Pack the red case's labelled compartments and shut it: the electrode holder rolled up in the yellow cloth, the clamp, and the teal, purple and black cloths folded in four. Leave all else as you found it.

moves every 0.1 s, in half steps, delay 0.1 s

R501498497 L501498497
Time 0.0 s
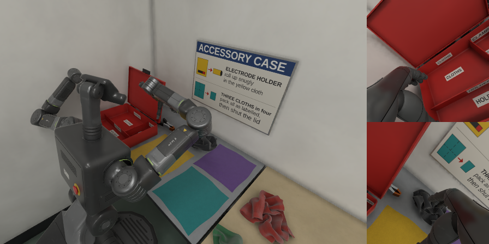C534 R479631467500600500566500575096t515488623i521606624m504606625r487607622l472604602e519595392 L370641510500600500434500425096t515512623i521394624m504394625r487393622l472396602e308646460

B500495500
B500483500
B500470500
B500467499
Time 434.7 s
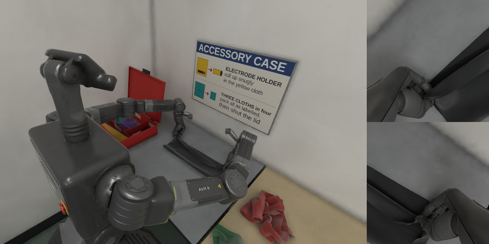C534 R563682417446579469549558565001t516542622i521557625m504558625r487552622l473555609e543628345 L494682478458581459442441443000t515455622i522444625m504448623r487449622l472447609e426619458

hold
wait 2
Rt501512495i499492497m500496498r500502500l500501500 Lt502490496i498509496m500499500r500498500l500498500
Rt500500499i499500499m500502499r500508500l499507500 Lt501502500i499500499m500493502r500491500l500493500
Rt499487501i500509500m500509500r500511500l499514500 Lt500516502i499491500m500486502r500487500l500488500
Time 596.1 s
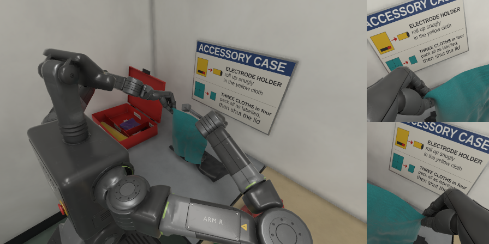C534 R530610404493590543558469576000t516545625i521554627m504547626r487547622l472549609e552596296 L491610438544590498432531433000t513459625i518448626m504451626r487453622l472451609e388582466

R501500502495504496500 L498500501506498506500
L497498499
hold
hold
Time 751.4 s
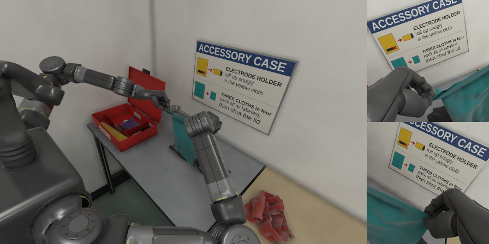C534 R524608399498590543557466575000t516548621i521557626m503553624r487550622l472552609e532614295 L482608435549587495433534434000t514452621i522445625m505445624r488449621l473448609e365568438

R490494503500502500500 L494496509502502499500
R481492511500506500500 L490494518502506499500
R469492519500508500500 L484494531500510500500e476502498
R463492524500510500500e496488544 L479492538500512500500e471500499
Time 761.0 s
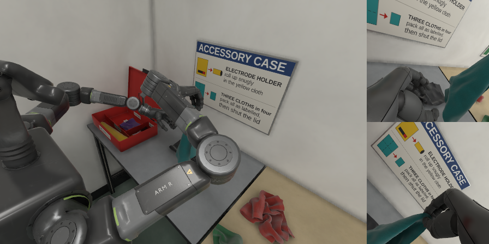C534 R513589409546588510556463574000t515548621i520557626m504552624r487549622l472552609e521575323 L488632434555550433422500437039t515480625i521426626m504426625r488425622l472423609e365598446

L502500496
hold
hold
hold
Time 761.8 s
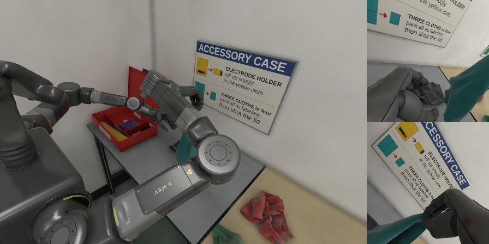C534 R512589409546588510556463574000t515548621i520557626m504552624r487549622l472552609e521575323 L488632434555550433422500437039t515480625i521426626m504426625r488425622l472423609e365598446

hold
hold
hold
hold
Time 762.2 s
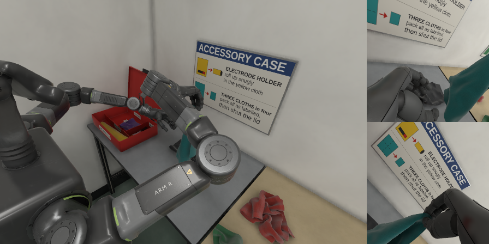C534 R512589409546588510556463574000t515548621i520557626m504552624r487549622l472552609e521575323 L488632434555550433422500437039t515480625i521426626m504426625r488425622l472423609e365598446

hold
hold
hold
hold
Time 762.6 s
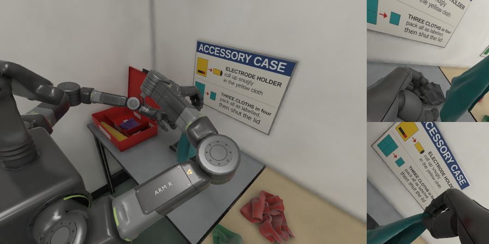C534 R512589409546588510556463574000t515548621i520557626m504552624r487549622l472552609e521575323 L488632434555550433422500437039t515480625i521426626m504426625r488425622l472423609e365598446

R501498497501496497500 L498498497
R500498496501490497500
R501500495500482496500 L497498499
R500500493500476496500 L497496499
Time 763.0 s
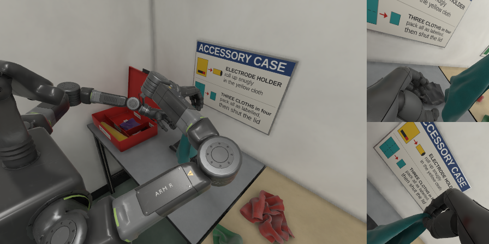C534 R512589409546588512552462576000t515548621i520557626m504552624r487549622l472552609e522575322 L488632434555550433422500437039t515480625i521426626m504426625r488425622l472423609e365598446

R501500495500474496500 L497498499
R500500493499472494500e518512464 L497498499
R501500495499472494500 L496498500
R501500495499470494500
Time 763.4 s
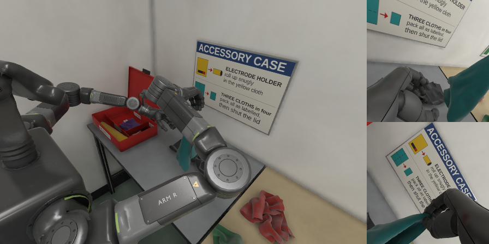C534 R513589408547586520535461585000t515548621i520557626m504552624r487549622l472552609e525578316 L487632435554550433422500437039t515480625i521426626m504426625r488425622l472423609e365598446

R501500495500470496500 L496496500
R502500492500472496500 L496498500
R502500492500472496500 L496498500
R501500495499470494500 L496498500
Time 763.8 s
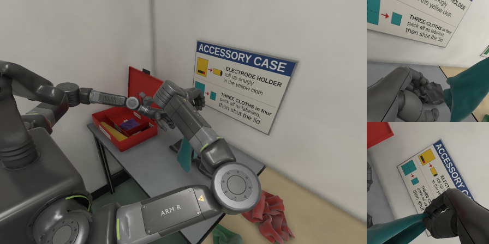C534 R513590408545584530512461591000t515548621i520557626m504553624r487549622l472552609e529582307 L486632435554550433422500437039t515480625i521426626m504426625r488425622l472423609e364599446

R501500495499470494500
R501500495500472496500 L497496502
R501500495500472496500e507512470
R502500496499470494500 L496498500
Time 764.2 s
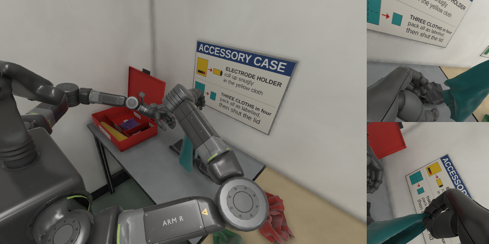C534 R514590407541583539491461592000t515548621i520557626m504553624r487549622l472552609e531585301 L486632436555550433422500437039t515480625i521426626m504426625r488425622l472423609e363599446

R502500496499470494500 L496498500
R501500495500472496500 L496498500
R503500493500472496500t503514494 L496498500
R501500495499470494500 L496498500
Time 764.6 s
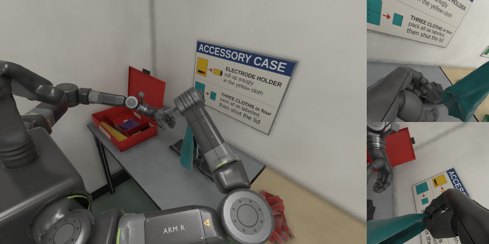C534 R514591407535581546471463588000t515548621i520556626m504553624r487549622l472552609e532588296 L485632436555550433422500437039t515480625i521426626m504426625r488425622l472423609e362600445

R502500496499470494500 L496498500
R502500496500472496500 L496498500
R502500496500472496500 L496498500
R501500495499472494500l500499500 L496498500
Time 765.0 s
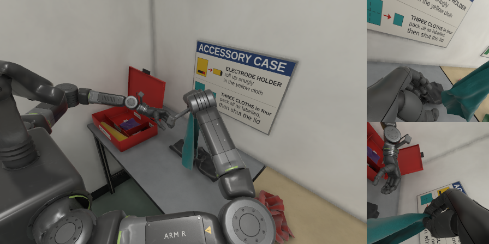C534 R514591407528581552452465580000t515548622i520556626m504553624r487549622l472552609e533591295 L485632437554550433422500437039t515480625i521426626m504426625r488425622l472423609e362600445

R501500495499472494500 L496498500
R501500497497474495500 L496498500
R501500497498480497500
R501498497501486497500e500502500 L497496499
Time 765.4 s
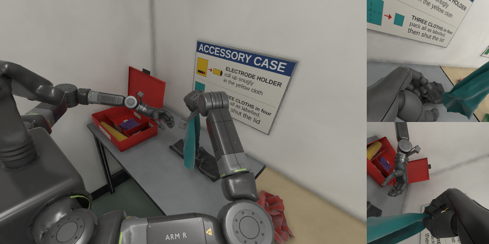C534 R515591407521581555437468571000t515548622i520556626m504553624r487549622l472551609e533593296 L484632437555550433422500437039t515480625i521426626m504426625r488425622l472423609e361600445

R499500498501492497500 L497496499
R498498497
hold
hold
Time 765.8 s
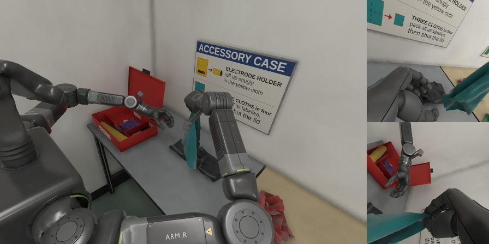C534 R515592406520580556434469568000t515548622i520556626m504553624r487549622l472551609e533593296 L484632437555550433422500437039t515480625i521426626m504426625r488425622l472423609e361600445

hold
hold
hold
hold
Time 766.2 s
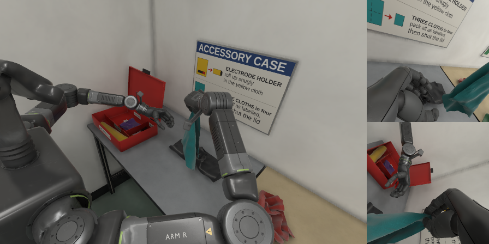C534 R515592406520580556434469569000t515548622i520556626m504553624r487549622l472551609e533593296 L484632437555550433422500437039t515480625i521426626m504426625r488425622l472423609e361600445

hold
hold
hold
hold
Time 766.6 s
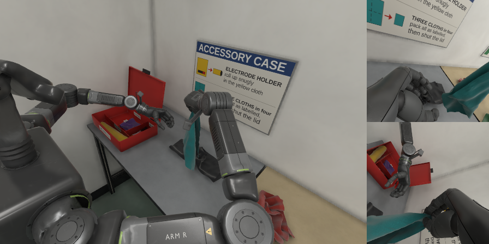C534 R515592406520580556434469569000t515548622i520556626m504553624r487549622l472551609e533593296 L484632437555550433422500437039t515480625i521426626m504426625r488425622l472423609e361600445

hold
hold
hold
hold
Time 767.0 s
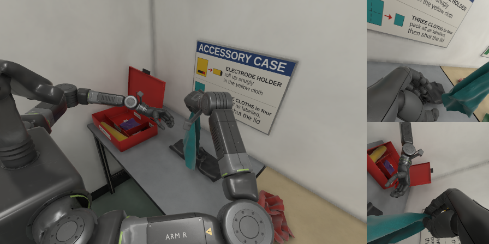C534 R515592406520580556434469569000t515548622i520556626m504553624r487549622l472551609e533593296 L484632437555550433422500437039t515480625i521426626m504426625r488425622l472423609e361600445

hold
hold
hold
hold
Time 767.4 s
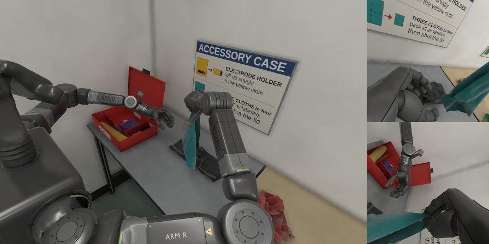C534 R515592406520580556434469569000t515548622i520556626m504553624r487549622l472551609e533593296 L484632437555550433422500437039t515480625i521426626m504426625r488425622l472423609e361600445

hold
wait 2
R499498498500496500500 L502498499500504500500
R499498498498490501500 L508498498500506500500
R500498500498484501500 L516500495500510500500
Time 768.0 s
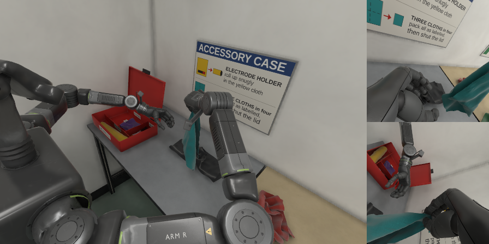C534 R515592406519580556433469567000t515548622i520556626m504553624r487549622l472551609e533593296 L484632437553550432421500438039t515480625i521426626m504426625r488425622l472423609e361601445

R502496499498480501500 L521500492500514500500m500501500r500501500l500501500
R501498497498478501500 L521500492500516500500
R501498497498478501500 L521500492500514500500t500499500i500501500
R499498498498478501500t503514493 L521500492500514500500
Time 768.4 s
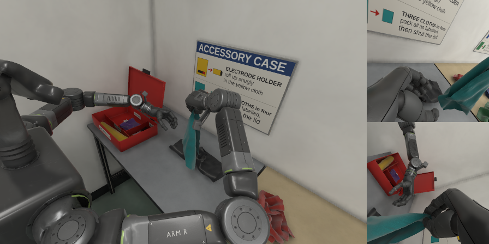C534 R515592407509581557423469556000t515548622i520556626m504553625r487549622l472551609e533596300 L489632436546550427415500447039t515480625i521426626m504427625r488426622l472424609e369606446

R501496497498478501500 L523500491500514500500
R501498497498478501500 L521502492500514500500
R500498500498478501500 L522500494500514500500m500501500r500501500l500501500
R500498500498476501500 L522500494500514500500
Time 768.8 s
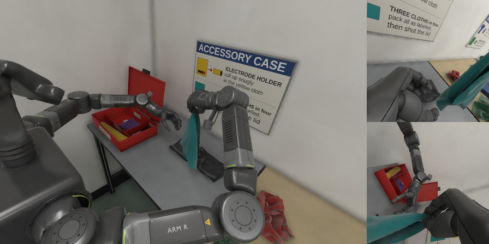C534 R515592406500582557416469545000t514548622i520556626m504553625r487549622l472551609e532597304 L493633435539550423411500455037t515479625i521427626m504427625r488426622l472424609e375608445

R500496500498478501500 L521500492500514500500
R499496498500482500500 L516500492502512499500
R499498498499488498500 L510500494500508500500
L504498495500504500500
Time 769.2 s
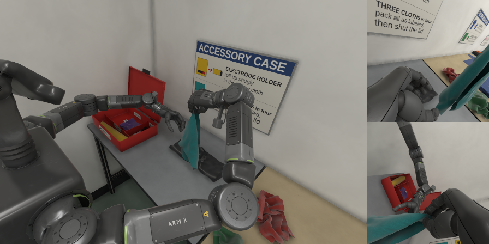C534 R515592407491582556410469532000t514548622i520556626m504553625r487549622l472551609e531597310 L497634433531550419407499464037t515479625i521427626m504428625r488427622l472425609e384611444

hold
R497496499500500500500
hold
R499498498
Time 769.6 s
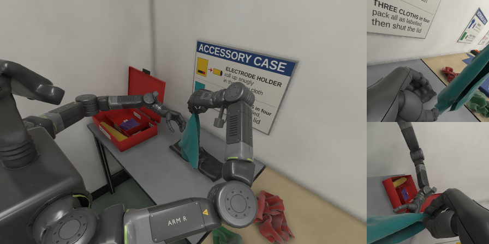C534 R515592407491583556410469531000t514548622i520556626m504553625r487549622l472551609e531597311 L497634433530550419406500465037t515479625i521427626m504428625r488427622l472425609e384611443

hold
hold
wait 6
L500502493
L503506486e503496501
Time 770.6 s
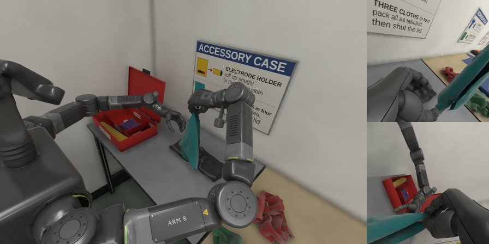C534 R515592407491583556410469532000t514548622i520556626m504553625r487549622l472551609e531597311 L497634433530550419406500465037t515479625i521427626m504428625r488427622l472425609e384611443

Re500498500 L505514478
L510516473
L511518468499500498500
L509520469
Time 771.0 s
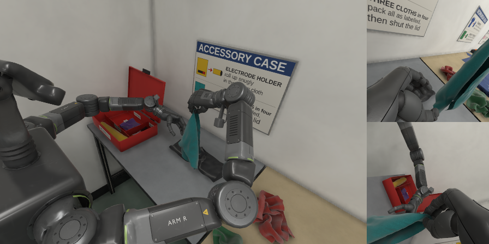C534 R515592407491583556410469532000t514548622i520556626m504553625r487549622l472551609e531596310 L499637428530550419406500465037t515479625i521427626m504428625r488427622l472425609e385612443

L508516474
L506510482
L501504490
hold
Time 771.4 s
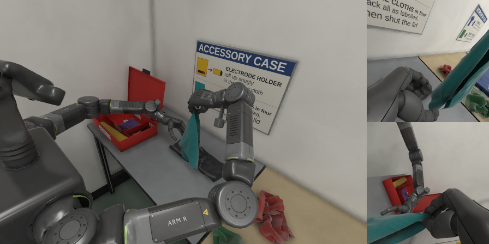C534 R515592407491583556410469532000t514548622i520556626m504553625r487549622l472551609e531597310 L501640424531550419406500465037t515479625i521427626m504428625r488427622l472425609e386613443

hold
L497498499
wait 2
L498500497496496498500t500499500i500501500
L496502493493492497500i500502500r500501500l500501500
L496506489490490495500t500498500m500501500
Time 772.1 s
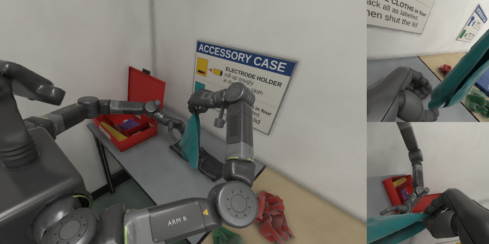C534 R515592407491583556410469532000t514548622i520556626m504553625r487549622l472551609e531597310 L501641424532548419407500463036t515479625i521428626m504428625r488427622l472425609e384614443

L494506487488486491500t500499500r500502500l500502500
L493510485485484490500t500498500m500502500
L492510484484482489500t500498500i500501500m500502500r500502500l500502500e474542495
L493510481482482490500t500495499i500504499e475544494
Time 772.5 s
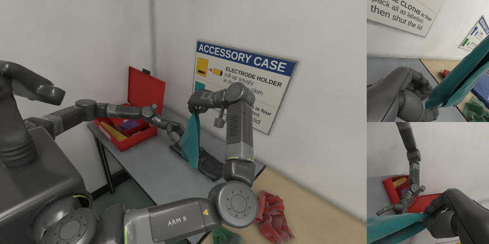C534 R515592407491583556410469532000t514548622i520556626m504553625r487549622l472551609e531597310 L500642421543538418411501454033t515477625i521429626m504429625r488429622l472427609e379621443

L493510481482482490500t500498500i500502500m500502500l500502500
L496510481482482490500i500501500r500501500
L496510481483482491500m500501500
L501508478486486492500
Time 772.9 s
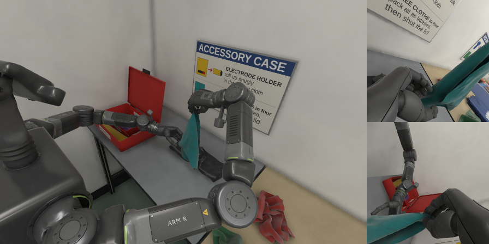C534 R515592407491583556410469532000t514548622i520556626m504553625r487549622l472551609e531597310 L500644418555526420417501444029t515475624i521431626m504431625r488430622l472429609e376627442

L506508475491490494500
L514506473495494496500
L517504474
L514504477
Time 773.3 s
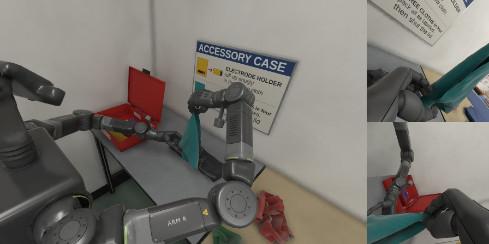C534 R515592407491583556410469532000t514548622i520556626m504553625r487549622l472551609e531597310 L502646413562517424422500437029t515475625i521431626m504431625r488431622l472429609e377631440

L510502482
hold
L501498497
hold
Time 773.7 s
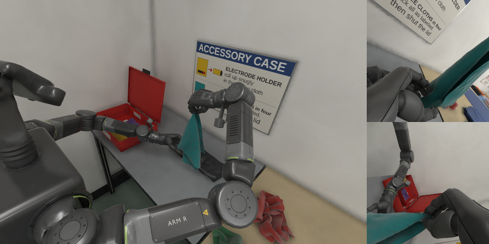C534 R515592407491583556410469532000t514548622i520556626m504553625r487549622l472551609e531597310 L504647410562517424422500437029t515475625i521431626m504431625r488431622l472429609e378631440

hold
hold
hold
hold
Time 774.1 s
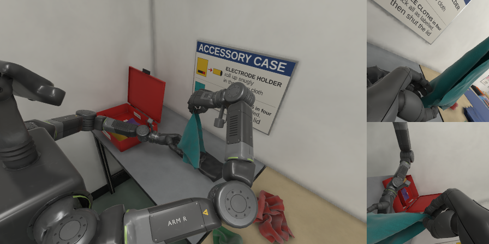C534 R515592407491583556410469532000t514548622i520556626m504553625r487549622l472551609e531597310 L505647410562518424422500437029t515475625i521431626m504431625r488431622l472429609e379631440

hold
hold
hold
hold
hold
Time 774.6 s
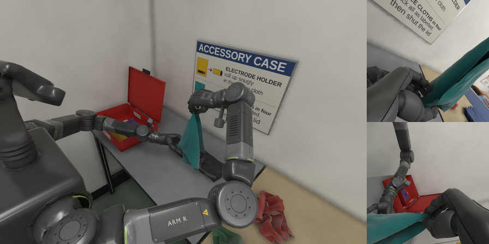C534 R515592407491583556410469532000t514548622i520556626m504553625r487549622l472551609e531597310 L505647410562518424422500437029t515475625i521431626m504431625r488431622l472429609e379631440

L495496496t500498500i500501500r500504500l500504500
L492496495t500493498i500504499m500502499r500506500l500506500
L491496496t500497500i500503500m500502500r500502500l500502500
L491498496t500497500i500504500m500505500r500502500l501502500
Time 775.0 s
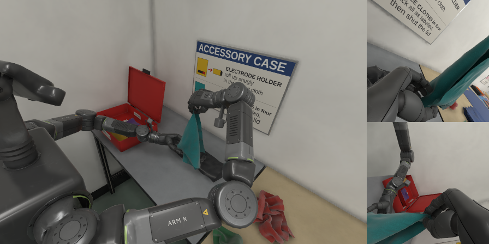C534 R515592407491583556410469532000t514548622i520556626m504553625r487549622l472551609e531597310 L504646410562518424422500437023t515471624i521434625m504432625r488435622l472433609e378630440

Lt500501500i500499500m500499500r500502500l501502500
Lt500490497i500505498m500502499r500505500l500504500
L497498499t501482494i500510497m500504498l500504500
Lt502479493i500511497m500506498
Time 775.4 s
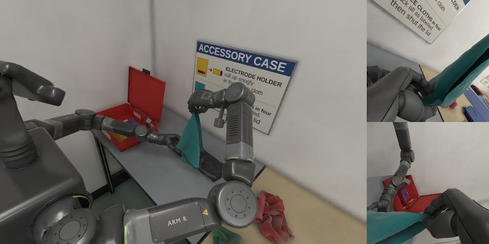C534 R515592407491583556410469532000t514548622i520556626m504553625r487549622l472551609e531597310 L503646409562518424422500437019t515469623i521436625m504434625r488437622l473435609e377630440

Lt502487495
Li499505499m500503500r500501500l500501500
Lt501493497r500502500l500501500
Lt501492497i499507498m500502500l500502500
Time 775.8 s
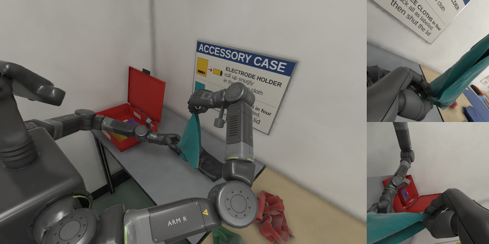C534 R515592407491583556410469532000t514548622i520556626m504553625r487549622l472551609e531597310 L503646410562518424422500437000t516455619i521442624m504440623r488440622l472438609e377630440

Lm500503500r500502500l500502500
Lt501491497i500508497r500502500l500502500
Li500509497r500502500l500502500
Lt501491497m500503499r500502500l500502500
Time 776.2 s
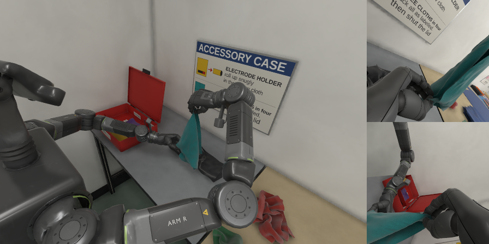C534 R515592407491583556410469532000t514548622i520556626m504553625r487549622l472551609e531597310 L503646410562518424422500437000t516455620i520442624m504442624r488442622l472440609e377630440

Lt501491496
Lt501490496i500510497r500501500l500501500
Lr500501500l500501500
Li499511497
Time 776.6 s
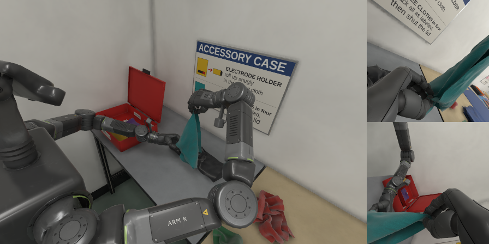C534 R515592407491583556410469532000t514548622i520556626m504553625r487549622l472551609e531597310 L503646410562518424422500437000t516454620i521442624m504444623r488444622l472442609e377630440

Lt501490496m500502500r500502500l500501500
Ll500501500
Lt502489496i499511496l500502500
Li499512496m500502500r500501500
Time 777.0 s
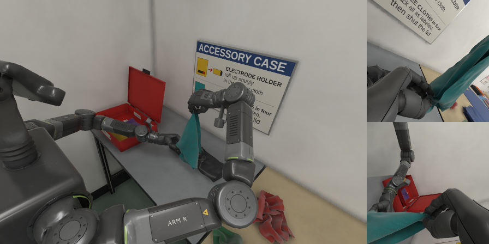C534 R515592407491583556410469532000t514548622i520556626m504553625r487549622l472551609e531597310 L503646410562518424422500437000t515453620i521442625m504446623r488446622l472444609e377630440

Lt502491497i500511496m500501500
Lt502501500i500505498m500497501r500496500l500496500
Lt501512503i500498500m500493502r500492500l501493500
Lt500515504i500496500m500493502r500492500l500492500
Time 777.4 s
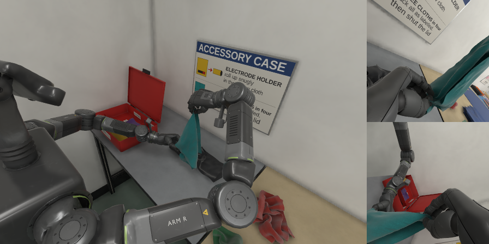C534 R515592407491583556410469532000t514548622i520556626m504553625r487549622l472551609e531597310 L503646410562518424422500437000t514453621i521442625m504445624r488445622l472443609e377630440

Lt501515503i500495500m500494501l500494500
Lt500507501i500497500m500498500
Lr500499500
hold
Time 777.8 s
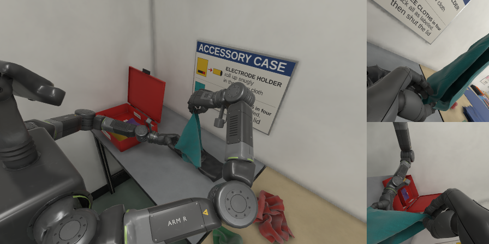C534 R515592407491583556410469532000t514548622i520556626m504553625r487549622l472551609e531597310 L503646410562518424422500437016t515469624i521438625m504438625r488438622l472436609e377630440

Lt500504500i500496500m500495500r500495500l500496500
hold
Lm500496500
hold
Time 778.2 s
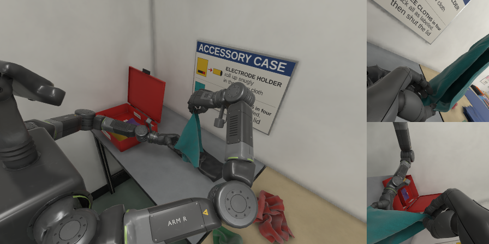C534 R515592407491583556410469532000t514548622i520556626m504553625r487549622l472551609e531597310 L503646410562518424422500437022t515472624i521435625m504434625r488434622l472432609e377630440

L497498502t500505500i500495500m500496500r500496500l500495500
L492496507
L488494512t500505500i500495500m500496500r500496500l500495500
L487494513i500498500
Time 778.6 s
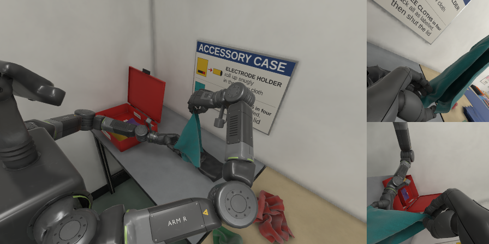C534 R515592407491583556410469532000t514548622i520556626m504553625r487549622l472551609e531597310 L502646411562518424422500437031t515476624i521430625m504430625r488430622l472428609e376631440

L487494513
L487494513
L489494509
hold
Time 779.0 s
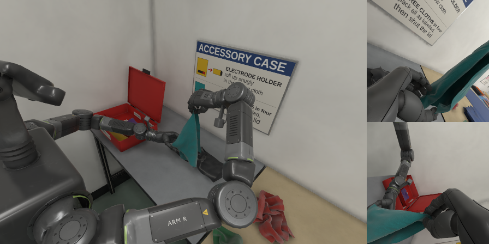C534 R515592407491583556410469532000t514548622i520556626m504553625r487549622l472551609e531597310 L500645413562518424422500437034t515478624i521429625m504429625r488429622l472426609e374631440

hold
hold
L503492493
L509486488
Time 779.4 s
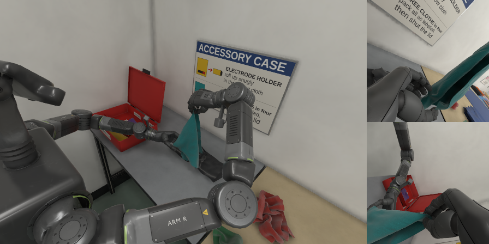C534 R515592407491583556410469532000t514548622i520556626m504553625r487549622l472551609e531597310 L499645414562518424422500437034t515478624i521429625m504429625r488429622l472426609e373631440

L511482484
L510482485
hold
L500494496
